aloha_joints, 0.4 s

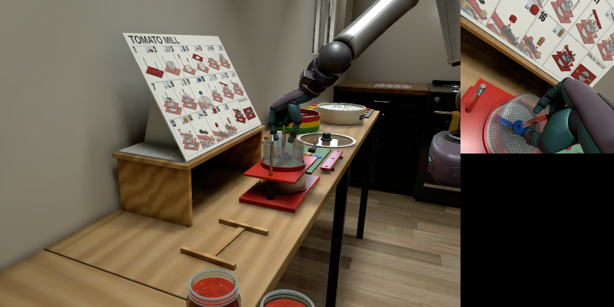R joints 1 23 36 112 -71 37 90, 509 192 156, 2 -1 -100, 99 -10 2, 15, tips 15 26 124, 15 68 126, 6 43 70, -10 41 63, -21 40 56. Torso joints 708. Base. Camera 195 1102 395, 44 -85 -29, -89 -46 0
[0.010, 0.407, 0.636, 1.949, -1.234, 0.648, 1.576, 0.16, 0.015, 0.026, 0.124, 0.015, 0.068, 0.126, 0.006, 0.043, 0.070, -0.010, 0.041, 0.063, -0.021, 0.040, 0.056, 0.708, 0.000, 0.000, 0.000]

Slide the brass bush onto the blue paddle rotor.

[0.049, 0.354, 0.678, 1.921, -1.120, 0.676, 1.458, 0.16, 0.015, 0.026, 0.124, 0.015, 0.067, 0.126, 0.006, 0.044, 0.073, -0.010, 0.040, 0.065, -0.022, 0.039, 0.059, 0.708, 0.000, 0.000, 0.000]
